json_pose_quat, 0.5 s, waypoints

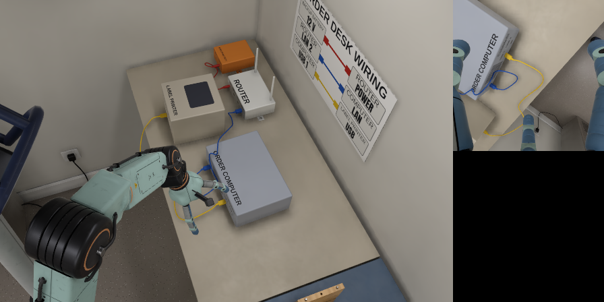R 367 311 251, 31 -4 -95, -95 -5 -31, 142, tips 0 -82 147, 71 41 146, -71 41 146. Base. Camera 250 -217 1308, 19 52 -83, 94 -34 1
{"arm": {"position": [0.367, 0.311, 0.251], "rotation": [0.095, -0.712, 0.684, -0.125], "gripper": 0.142, "thumb": [0.000, -0.082, 0.147], "index": [0.071, 0.041, 0.146], "middle": [-0.071, 0.041, 0.146]}, "base": [0.000, 0.000, 0.000]}

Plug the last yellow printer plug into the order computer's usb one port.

{"arm": {"position": [0.364, 0.306, 0.257], "rotation": [0.092, -0.712, 0.684, -0.125]}}
